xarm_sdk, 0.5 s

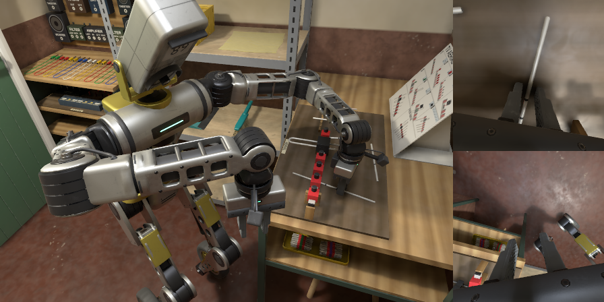R 455 -50 1011, 0 0 -100, -54 -84 0, 35. L 453 349 842, 0 0 -100, 23 -97 0, 20. Base. Camera 743 -359 1547, -60 52 -61, 68 73 -5
right.set_servo_cartesian([455.1, -49.9, 1010.6, -180.0, 0.0, -32.5])
right.set_gripper_position(268)
left.set_servo_cartesian([452.6, 348.7, 841.5, 179.9, 0.2, 13.6])
left.set_gripper_position(155)
base.move(0.0, 0.0, 0.0)

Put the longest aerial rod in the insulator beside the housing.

left.set_servo_cartesian([459.3, 351.4, 843.5, 179.9, 0.2, 13.6])
left.set_gripper_position(1)
